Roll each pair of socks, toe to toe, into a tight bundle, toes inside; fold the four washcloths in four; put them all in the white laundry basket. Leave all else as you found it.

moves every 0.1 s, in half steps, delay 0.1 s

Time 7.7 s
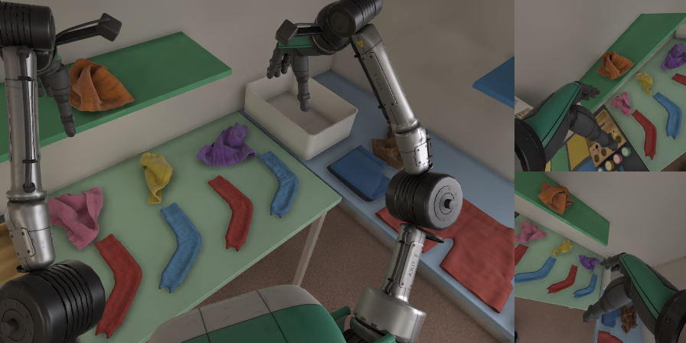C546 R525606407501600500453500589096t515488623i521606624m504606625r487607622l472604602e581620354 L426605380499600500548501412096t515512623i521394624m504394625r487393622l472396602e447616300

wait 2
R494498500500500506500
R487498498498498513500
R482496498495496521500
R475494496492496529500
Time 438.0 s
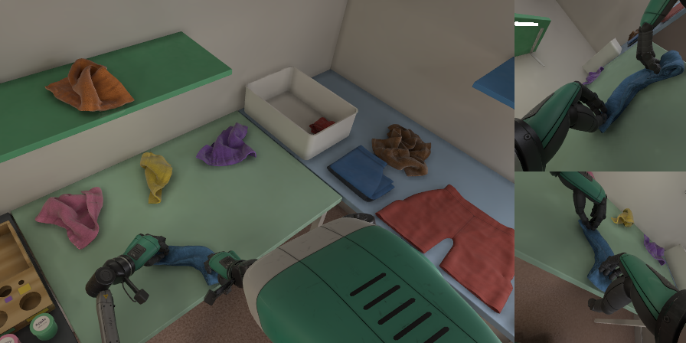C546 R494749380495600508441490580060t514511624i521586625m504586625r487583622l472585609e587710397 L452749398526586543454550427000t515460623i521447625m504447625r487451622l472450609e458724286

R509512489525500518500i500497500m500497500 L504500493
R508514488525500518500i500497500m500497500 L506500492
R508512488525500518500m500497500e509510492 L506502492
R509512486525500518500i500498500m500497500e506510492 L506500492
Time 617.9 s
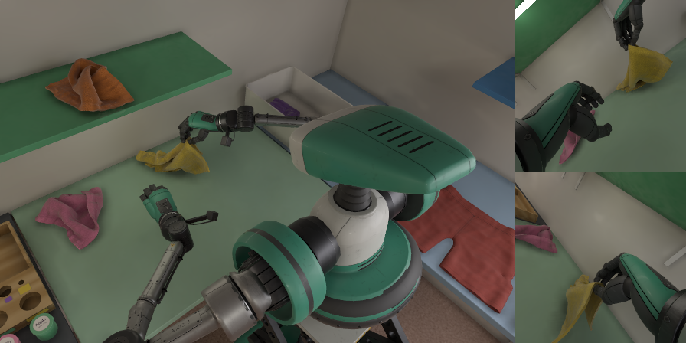C546 R464711481456589511414455523001t515540623i521556624m504556624r488552622l473555609e590687479 L449728428471582550541558430044t515483624i521424626m504424626r487424622l472422609e458687304

R541464492497510494500
R543464490499510493500e524478508
R543466490499512493500i499493498e524476508
R544468489497514494500
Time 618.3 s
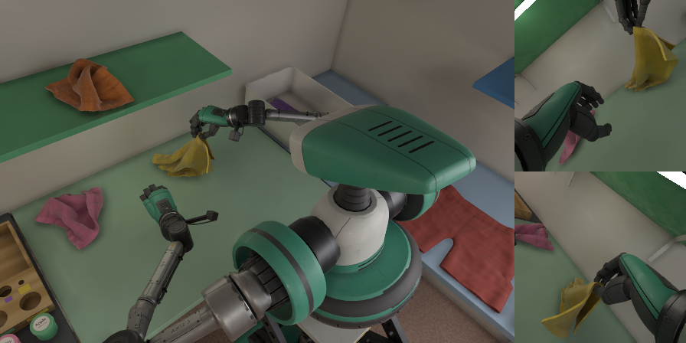C546 R473703480461591514415458531001t515540623i521556624m504556624r488552622l473555609e596684480 L449728428471582550541558430044t515483624i521424626m504424626r487424622l472422609e458687304

R547468489497514494500
R547468489497514494500m500497499
R547468489496516493500t502513495l500499500
R549468488496516493500i500492497
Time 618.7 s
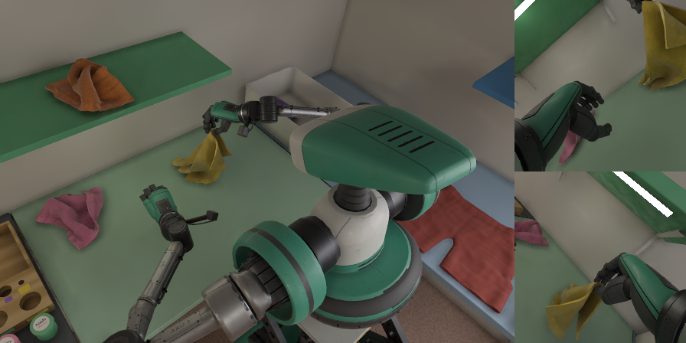C546 R483696478465592516417462540001t515540623i520556625m504556624r488552622l473555609e601681482 L449728428471582550541558430044t515483624i521424626m504424626r487424622l472422609e458687304

R547468486497514494500
R549468488497514494500
R549468488496516493500
R549468488496516493500
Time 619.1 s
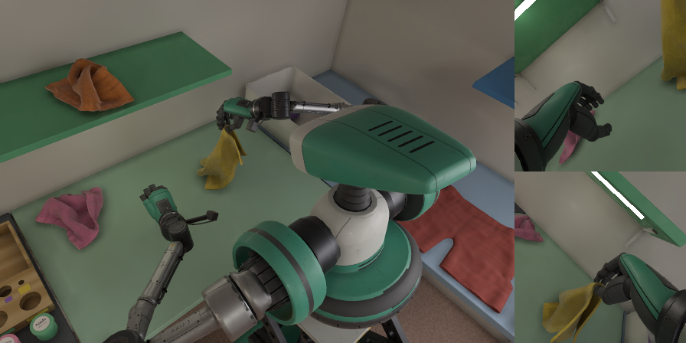C546 R494689475471594518421466551001t515540623i521556625m504556624r488552622l473554609e605677482 L449728428471582550541558430044t515483624i521424626m504424626r487424622l472422609e458687304

R547468489497516494500
R547468489497516494500e514474503
R544470489496514493500
R529480493
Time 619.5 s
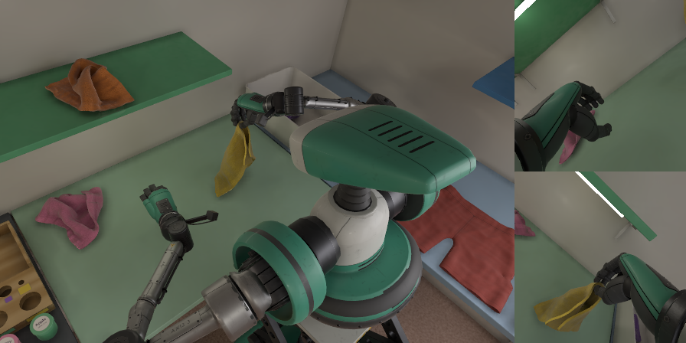C546 R504683473477595519426470561001t515540623i521556625m504556624r488552622l473554609e608673483 L449728428471582550541558430044t515483624i521424626m504424626r487424622l472422609e458687304

hold
hold
hold
R500500500500502500500
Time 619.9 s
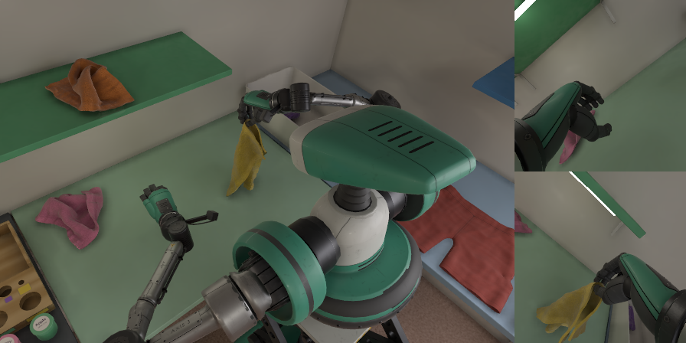C546 R508680472479596518428473564001t515540623i521556625m504556624r488552622l473554609e609671483 L449728428471582550541558430044t515483624i521424626m504424626r487424622l472422609e458687304

hold
R500500500500500500500
hold
hold
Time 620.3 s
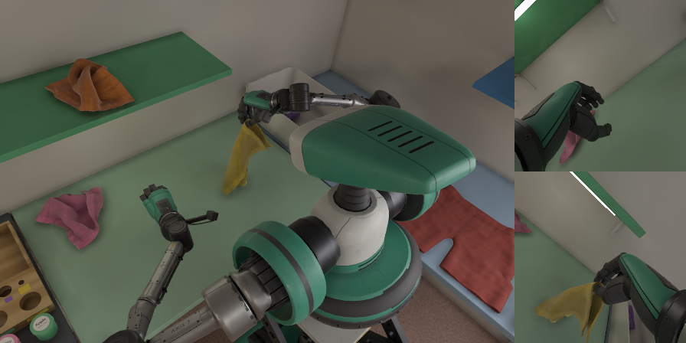C546 R508680472479596518428472564001t515540623i521556625m504556624r488552622l473554609e608671483 L449728428471582550541558430044t515483624i521424626m504424626r487424622l472422609e458687304

hold
hold
hold
hold
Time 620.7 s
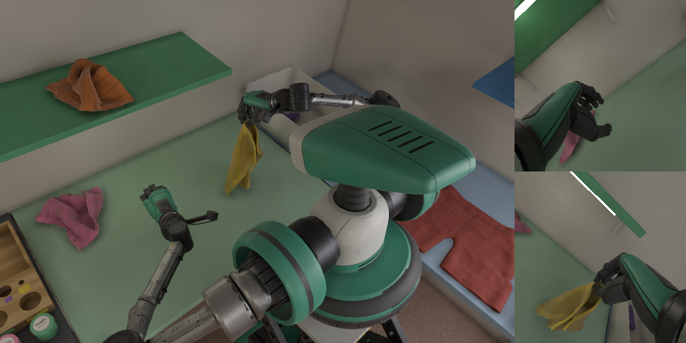C546 R508681472479596518428473564001t515540623i521556625m504556624r488552622l473554609e608671483 L449728428471582550541558430044t515483624i521424626m504424626r487424622l472422609e458687304

hold
hold
hold
hold
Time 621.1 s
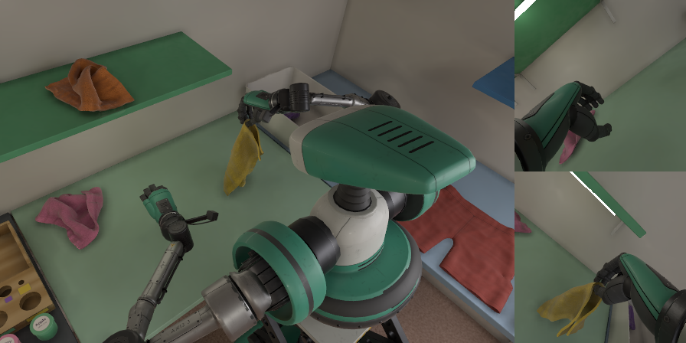C546 R508681472479596518428473564001t515540623i521556625m504556624r488552622l473554609e608671483 L449728428471582550541558430044t515483624i521424626m504424626r487424622l472422609e458687304

hold
hold
hold
hold
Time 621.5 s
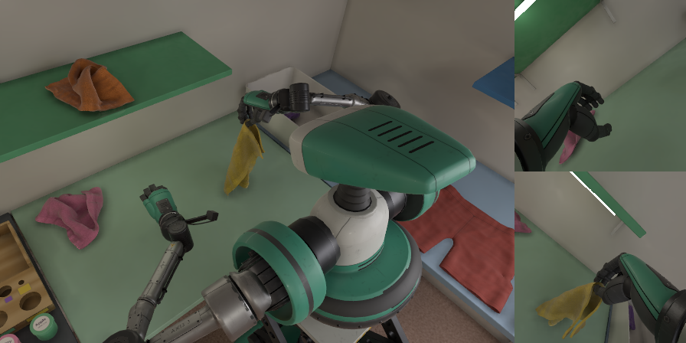C546 R508681472479596518428473564001t515540623i521556625m504556624r488552622l473554609e608671483 L449728428471582550541558430044t515483624i521424626m504424626r487424622l472422609e458687304

hold
hold
hold
hold
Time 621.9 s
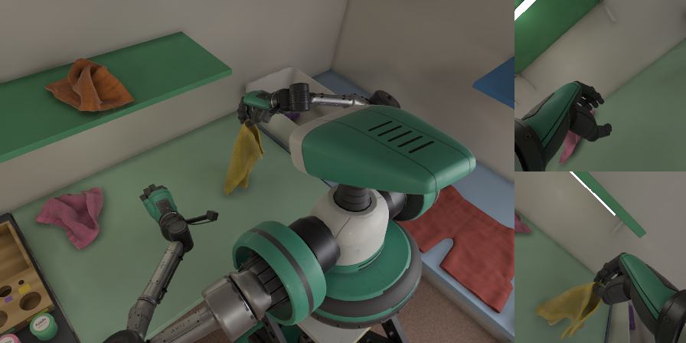C546 R508681472479596518428473564001t515540623i521556625m504556624r488552622l473554609e608671483 L449728428471582550541558430044t515483624i521424626m504424626r487424622l472422609e458687304

hold
hold
hold
hold
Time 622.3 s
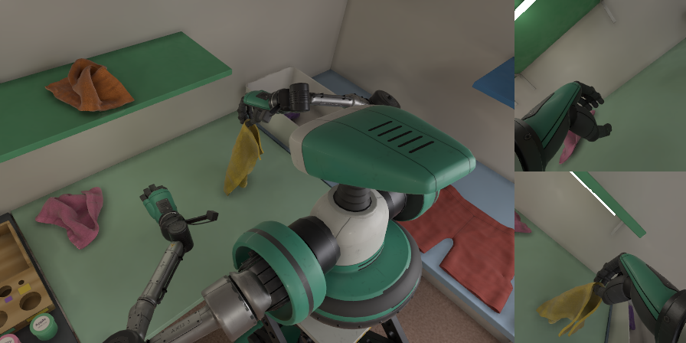C546 R508681472479596518428473564001t515540623i521556625m504556624r488552622l473554609e608671483 L449728428471582550541558430044t515483624i521424626m504424626r487424622l472422609e458687304

hold
hold
hold
hold
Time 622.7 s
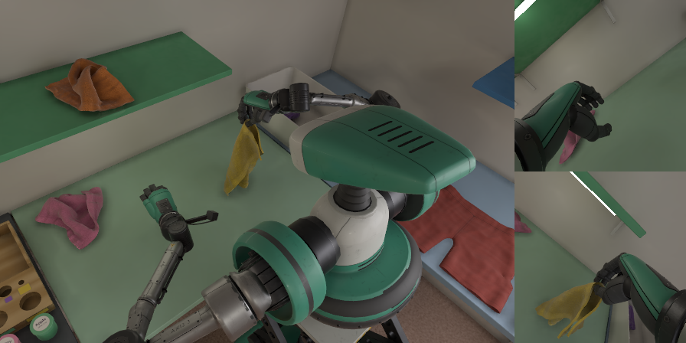C546 R508681472479596518428473564001t515540623i521556625m504556624r488552622l473554609e608671483 L449728428471582550541558430044t515483624i521424626m504424626r487424622l472422609e458687304

hold
hold
hold
hold
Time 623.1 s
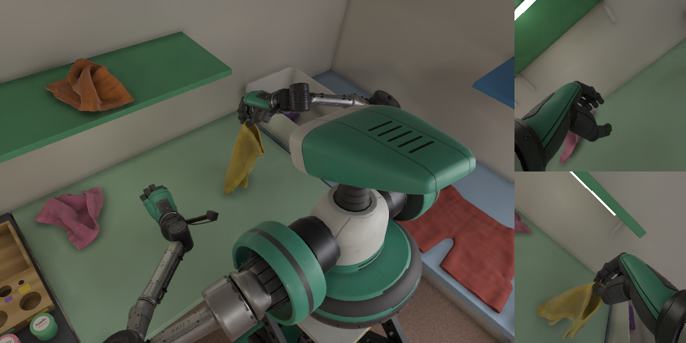C546 R508681472479596518428473564001t515540623i521556625m504556624r488552622l473554609e608671483 L449728428471582550541558430044t515483624i521424626m504424626r487424622l472422609e458687304

hold
hold
hold
hold
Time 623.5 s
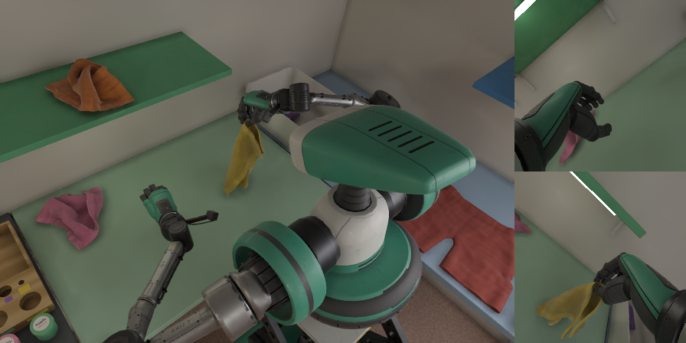C546 R508681472479596518428473564001t515540623i521556625m504556624r488552622l473554609e608671483 L449728428471582550541558430044t515483624i521424626m504424626r487424622l472422609e458687304

hold
hold
hold
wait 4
R504500507500508500500 L511492503504498493500
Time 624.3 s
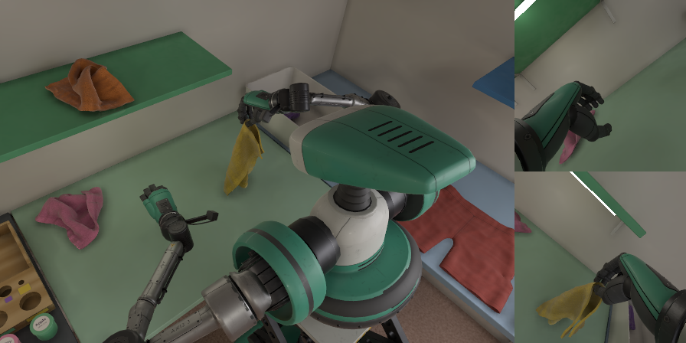C546 R508681472479596518428473564001t515540623i521556625m504556624r488552622l473554609e608671483 L449728428471582550541558430044t515483624i521424626m504424626r487424622l472422609e458687304

R507500516500516500500 L522484506509496486500
R505500520500518500500 L527480508512494483500
R506500521500518500500 L527480508513494482500
R506500521500518500500 L527480508513494482500
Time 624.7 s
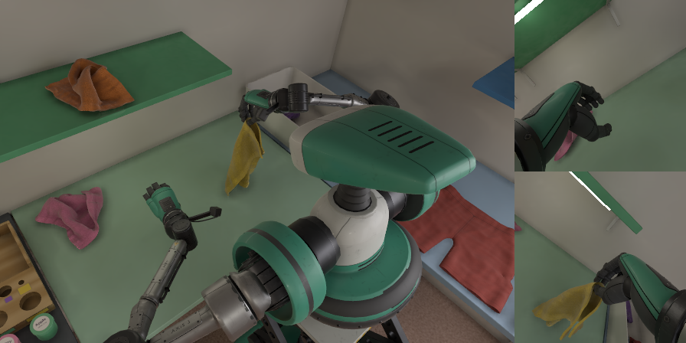C546 R509681475481596520434473570001t515540623i521556625m504556624r488552622l473554609e607671483 L452726430476581554548558434044t515483624i521424626m504424626r487424622l472422609e458688305

R505500520501520499500 L527482508512494481500
R505500520501520499500 L528482509511494482500
R506502521500518500500 L525482509512494483500
R508502520500518500500 L527482508513496482500
